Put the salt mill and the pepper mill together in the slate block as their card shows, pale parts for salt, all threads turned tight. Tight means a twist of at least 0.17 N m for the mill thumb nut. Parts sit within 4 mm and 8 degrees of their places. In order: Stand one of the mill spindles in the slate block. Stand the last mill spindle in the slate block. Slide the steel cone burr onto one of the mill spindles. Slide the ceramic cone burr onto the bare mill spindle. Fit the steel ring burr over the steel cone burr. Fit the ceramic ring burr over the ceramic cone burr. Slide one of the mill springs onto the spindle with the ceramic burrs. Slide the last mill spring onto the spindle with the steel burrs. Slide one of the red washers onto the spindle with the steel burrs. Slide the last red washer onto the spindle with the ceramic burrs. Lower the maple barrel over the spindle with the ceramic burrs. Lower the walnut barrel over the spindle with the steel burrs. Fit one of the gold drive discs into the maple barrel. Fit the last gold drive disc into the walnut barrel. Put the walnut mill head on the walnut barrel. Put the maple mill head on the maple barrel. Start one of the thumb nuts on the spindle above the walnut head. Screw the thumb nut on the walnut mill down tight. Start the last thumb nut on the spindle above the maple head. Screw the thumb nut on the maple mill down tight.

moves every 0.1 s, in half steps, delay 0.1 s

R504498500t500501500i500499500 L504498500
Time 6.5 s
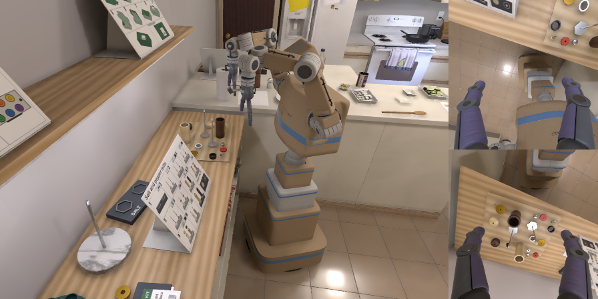C534 R508636612500600500519500402126t500426646i500574647e556576644 L522635527500600500480500598126t500575646i500426647e580577519

R504492500t500512500i500488500
R502480500
R502478500t500510499i500490499
Rt500507499i500490499
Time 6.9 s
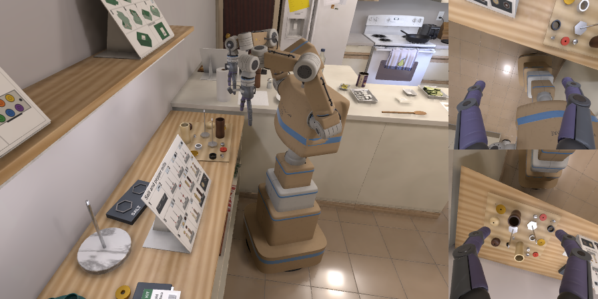C534 R508634612500600500519500402109t500437646i500562647e558576642 L522635528500600500480500598126t500575646i500426647e580577519

Rt500506500i500489500
Rt500506500i500488500
Rt500506500i500488500
Rt500507500i500488500
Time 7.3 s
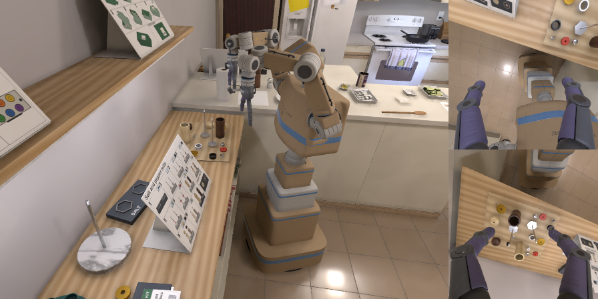C534 R508634612500600500519500402089t500444646i500550647e559575640 L522635527500600500480500598126t500575646i500426647e580577519

R504496500t500508500i500488500
R506496500t500508500i500488500
Rt500508500i500488500
Rt500508500i500488500
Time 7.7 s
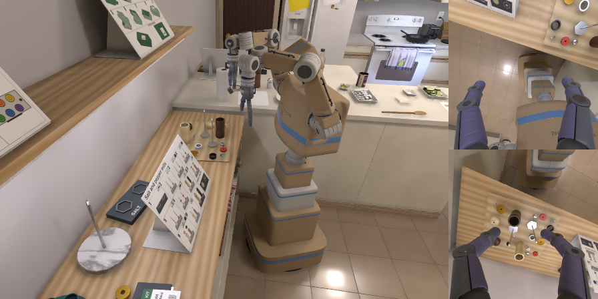C534 R508633612500600500519500402065t500454646i500536647e559575640 L522635527500600500480500598126t500575646i500426647e580577519

R504498500t500508500i500488500 L502498500
Rt500511500i500488500
Rt500512500i500495500
Rt500512500i500495500 B503506504
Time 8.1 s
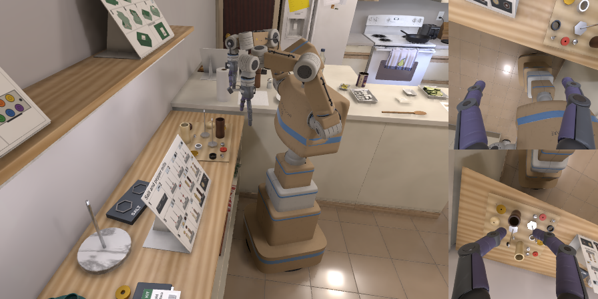C534 R508633612500600500519500402040t500466646i500522647e559575640 L522635527500600500480500598126t500575646i500426647e580577519

Rt500512500 B509516511
Rt500503499i500493498 B515528519
Rt500510496i500482493 B520538526
Rt500503499i500496499 B524547532
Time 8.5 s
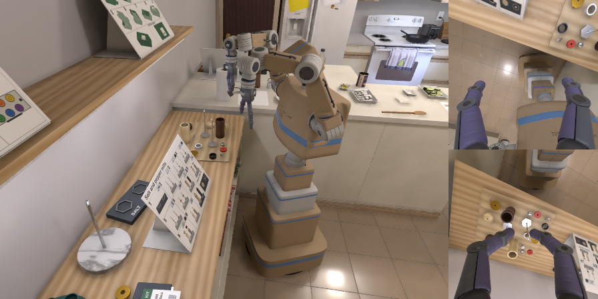C534 R505633600500600500523500403023t500477645i500517646e555575632 L522635516500600500477500597126t500575646i500426647e580577512

Rt500510498i500490497 B528554536
Rt500497502i500507503 B531559539
Rt500498502i500509503 B531560540
B530559539
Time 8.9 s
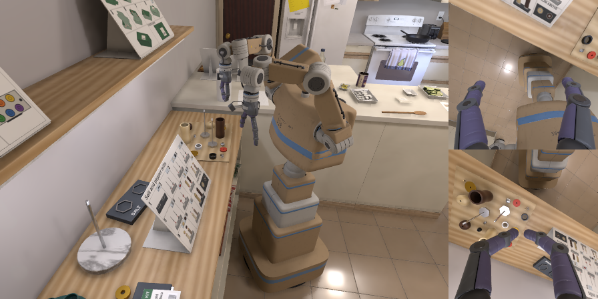C534 R497633565500600500533500406012t500482645i500510644e545575604 L523635483500600500467500594126t500575646i500426647e581577486

B528556538
B525549533
B521540527
B516530520
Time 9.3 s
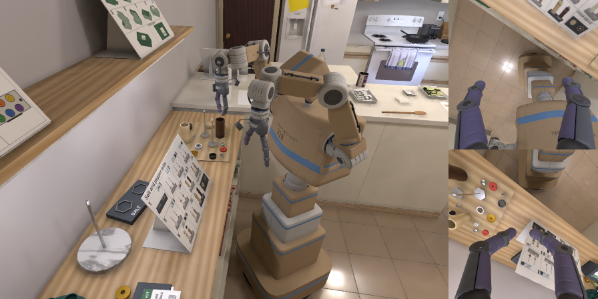C534 R494633530500600500542500409021t500480646i500518647e537575574 L527635452500600500457500591126t500575646i500426647e586577460

B509518512
hold
hold
hold
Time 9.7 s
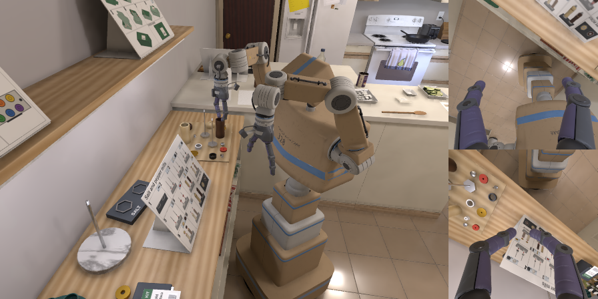C534 R494633520500600500545500411021t500480646i500518647e535575562 L529635443500600500455500589126t500575646i500426647e588577451

hold
hold
hold
hold
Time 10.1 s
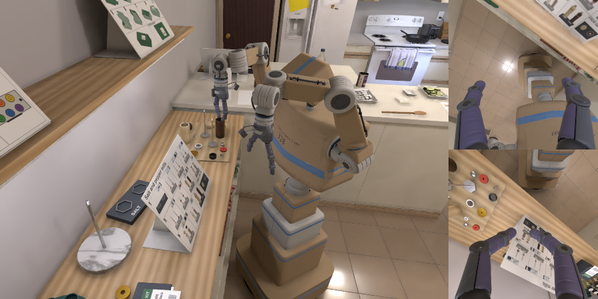C534 R494633520500600500545500411021t500480646i500518647e535575561 L529635443500600500455500589126t500575646i500426647e588577450

hold
E494499
E473494
E443487
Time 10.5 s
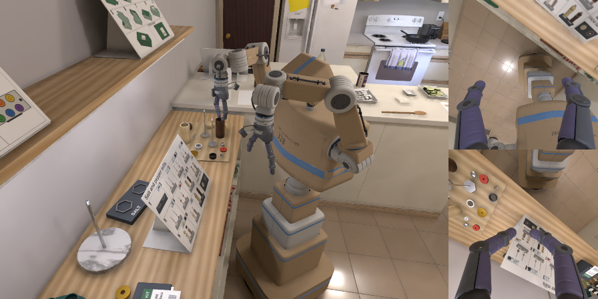C534 R494633521500600500545500411021t500480646i500518647e535575562 L529635443500600500455500589126t500575646i500426647e588577450

E416480
E405478
E418481
E447488
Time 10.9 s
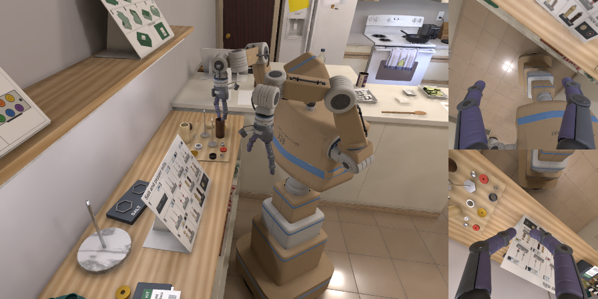C534 R494633521500600500545500411021t500480646i500518647e535575562 L529635443500600500455500589126t500575646i500426647e588577450

hold
hold
hold
hold
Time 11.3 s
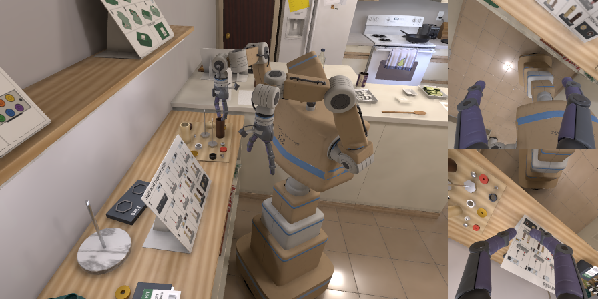C534 R494633521500600500545500411021t500480646i500518647e535575562 L529635443500600500455500589126t500575646i500426647e588577450

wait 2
R516498500
R532498498e506494515
R554498495e512490527
R568498493e514488530
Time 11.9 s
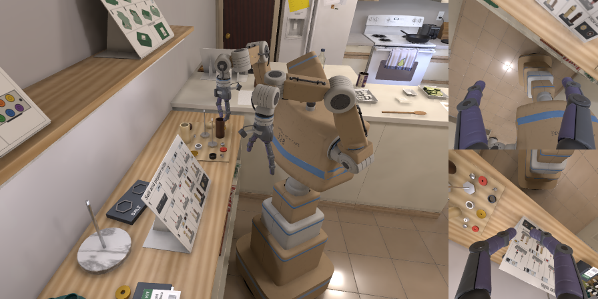C534 R497633520500600500545500411021t500480646i500518647e535575563 L529635443500600500455500589126t500575646i500426647e588577450

R577498490e510490529
R575498490
R561498492
R544498496
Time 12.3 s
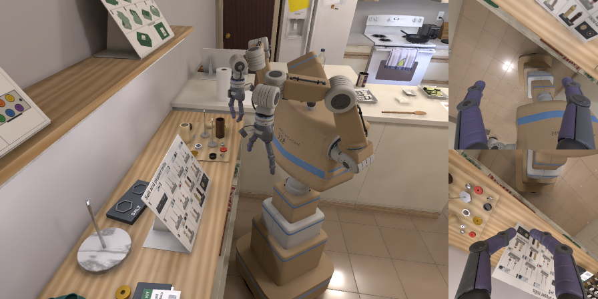C534 R512633518499600500545500411021t500480646i500518647e538572570 L529635443500600500455500589126t500575646i500426647e588577450

R524498499
hold
hold
hold
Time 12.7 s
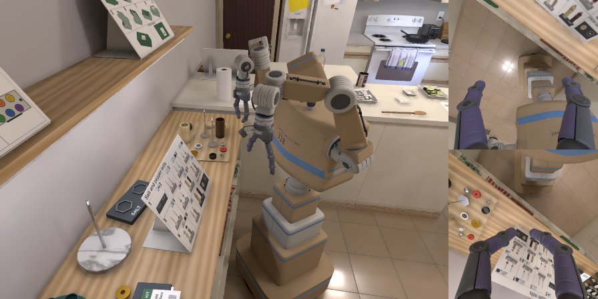C534 R516633517500600500545500411021t500480646i500518647e538572571 L529635443500600500455500589126t500575646i500426647e588577450

hold
hold
R504498497500498498500
R505500493495494495500
R506502487490488487500
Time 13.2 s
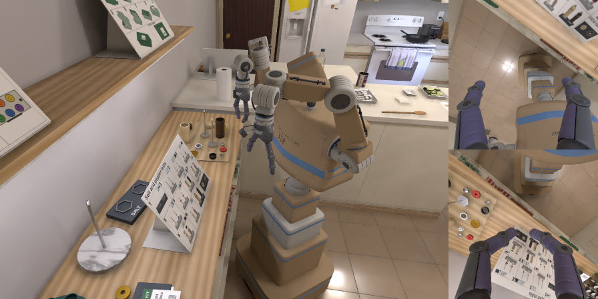C534 R516633517501600500546499411021t500480646i500518647e538572571 L529635443500600500455500589126t500575646i500426647e588577450

R508502481485482478500
R506500473480476472500
R506498467473472465500
R504494467466468460500e419540531
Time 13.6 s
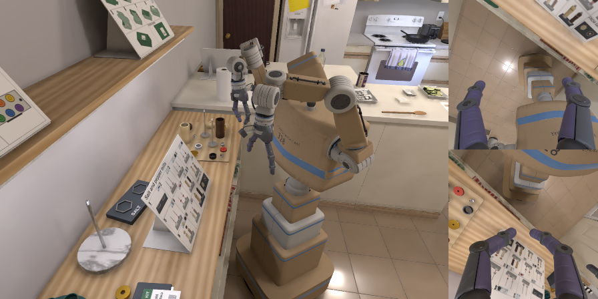C534 R517634513514599492554485418021t500480646i500518647e529575573 L529635443500600500455500589126t500575646i500426647e588577450

R498486470458468457500
R488476473447468455500
R473470481439472454500
R453466494434476456500
